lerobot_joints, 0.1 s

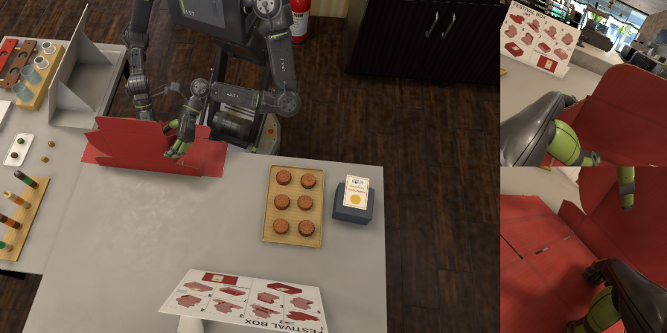R joints 10 22 -33 110 20 -66 8, 426 -87 794, 3 2 -100, 86 51 4, 77, tips 14 1 124, 21 93 125, 4 92 124, -12 93 122, -28 94 107. L joints 32 27 -64 118 -17 -76 136, 494 23 938, 58 -62 -54, -73 -68 0, 67, tips 15 -5 125, 21 -88 125, 4 -88 125, -13 -85 122, -28 -90 109. Torso joints 458. Base. Camera 916 570 2011, -38 -21 -90, -40 91 -4
{"right_j1.pos": 10.0, "right_j2.pos": 22.2, "right_j3.pos": -32.5, "right_j4.pos": 109.9, "right_j5.pos": 20.0, "right_j6.pos": -66.2, "right_j7.pos": 7.8, "right_grip.pos": 80, "right_thumb_x.pos": 13.8, "right_thumb_y.pos": 0.6, "right_thumb_z.pos": 124.4, "right_index_x.pos": 21.0, "right_index_y.pos": 93.1, "right_index_z.pos": 125.1, "right_middle_x.pos": 3.7, "right_middle_y.pos": 92.3, "right_middle_z.pos": 123.9, "right_ring_x.pos": -12.3, "right_ring_y.pos": 93.4, "right_ring_z.pos": 121.8, "right_little_x.pos": -27.9, "right_little_y.pos": 94.3, "right_little_z.pos": 107.2, "left_j1.pos": 31.7, "left_j2.pos": 26.9, "left_j3.pos": -64.3, "left_j4.pos": 117.7, "left_j5.pos": -17.2, "left_j6.pos": -76.5, "left_j7.pos": 135.7, "left_grip.pos": 70, "left_thumb_x.pos": 14.6, "left_thumb_y.pos": -5.2, "left_thumb_z.pos": 124.6, "left_index_x.pos": 21.0, "left_index_y.pos": -87.7, "left_index_z.pos": 125.4, "left_middle_x.pos": 4.1, "left_middle_y.pos": -87.7, "left_middle_z.pos": 125.2, "left_ring_x.pos": -12.6, "left_ring_y.pos": -84.7, "left_ring_z.pos": 122.0, "left_little_x.pos": -27.7, "left_little_y.pos": -90.0, "left_little_z.pos": 109.0, "t1.pos": 458.4, "forward.pos": 0.0, "left.pos": 0.0, "turn_left.pos": 0.0}

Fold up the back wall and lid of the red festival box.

{"right_j1.pos": 9.9, "right_j2.pos": 21.9, "right_j3.pos": -33.1, "right_j4.pos": 107.5, "right_j5.pos": 20.3, "right_j6.pos": -66.6, "right_j7.pos": 7.4, "right_grip.pos": 79, "right_thumb_x.pos": 15.3, "right_thumb_y.pos": 1.8, "right_thumb_z.pos": 124.0, "right_index_x.pos": 20.8, "right_index_y.pos": 91.9, "right_index_z.pos": 125.4, "right_middle_x.pos": 3.7, "right_middle_y.pos": 91.5, "right_middle_z.pos": 125.7, "right_ring_x.pos": -12.3, "right_ring_y.pos": 93.6, "right_ring_z.pos": 121.8, "right_little_x.pos": -27.8, "right_little_y.pos": 94.1, "right_little_z.pos": 106.8, "left_j1.pos": 37.6, "left_j2.pos": 32.8, "left_j3.pos": -61.0, "left_j4.pos": 111.4, "left_j5.pos": -0.6, "left_j6.pos": -62.6, "left_j7.pos": 131.0, "left_grip.pos": 70, "left_thumb_x.pos": 14.9, "left_thumb_y.pos": -5.9, "left_thumb_z.pos": 125.0, "left_index_x.pos": 21.5, "left_index_y.pos": -87.5, "left_index_z.pos": 125.4, "left_middle_x.pos": 4.2, "left_middle_y.pos": -87.7, "left_middle_z.pos": 125.2, "left_ring_x.pos": -12.6, "left_ring_y.pos": -86.1, "left_ring_z.pos": 121.9, "left_little_x.pos": -27.7, "left_little_y.pos": -90.1, "left_little_z.pos": 109.2, "t1.pos": 457.3, "forward.pos": -0.1, "left.pos": -0.1, "turn_left.pos": 0.0}
